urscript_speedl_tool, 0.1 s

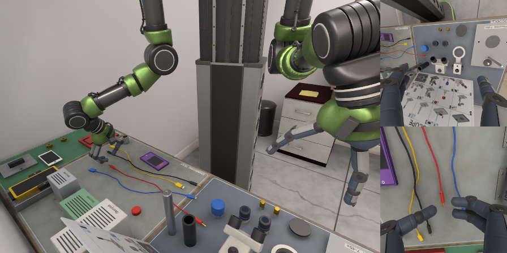R -351 511 698, 0 100 0, -64 0 -77, 24, tips 0 -20 127, 12 21 129, -12 21 129. L 210 270 309, -25 95 17, 69 30 -66, 126, tips 0 75 145, 12 -74 147, -12 -74 147. Base. Camera 569, -2 48 88, 100 5 0

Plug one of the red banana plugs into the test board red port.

speedl(in_tool([-0.003, -0.012, 0.112, 0.00, 0.01, -0.09]), a=5) # right
rq_move(213) # right
set_thumb([0.000, -0.012, -0.005]) # right
set_index([0.000, 0.000, 0.000]) # right
set_middle([0.000, 0.000, 0.000]) # right
speedl(in_tool([0.000, 0.000, 0.000, 0.00, 0.00, 0.00]), a=5) # left
rq_move(0) # left
set_thumb([0.000, 0.000, 0.000]) # left
set_index([0.000, 0.000, 0.000]) # left
set_middle([0.000, 0.000, 0.000]) # left
set_base([0.000, 0.000, 0.00])
